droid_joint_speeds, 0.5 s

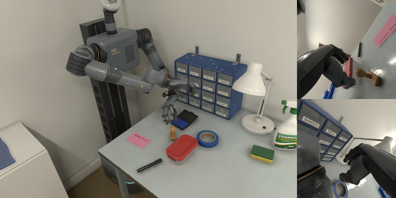R joints 95 62 -109 115 8 -15 94, 563 36 238, 23 27 -93, 59 73 35, 36, tips 17 21 123, 26 73 125, 6 73 125, -15 73 121. L joints 13 18 -38 112 37 -45 -44, 539 -64 112, 53 -28 -80, -10 92 -38, 59, tips 17 -9 124, 27 -85 125, 6 -85 124, -13 -40 67. Torso joints 635. Camera 1168 -799 850, -63 58 -52, 72 69 -10

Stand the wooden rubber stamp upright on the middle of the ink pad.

[0.00, 0.00, 0.00, 0.00, 0.00, 0.00, 0.00, 0.65, 0.000, 0.002, 0.000, 0.000, -0.002, 0.000, 0.000, -0.002, 0.000, 0.000, -0.002, 0.000, -0.01, 0.00, -0.03, -0.11, 0.03, 0.11, -0.07, 0.61, 0.001, -0.023, -0.002, 0.000, 0.012, 0.000, 0.000, 0.012, -0.002, 0.000, 0.000, -0.002, 0.000]
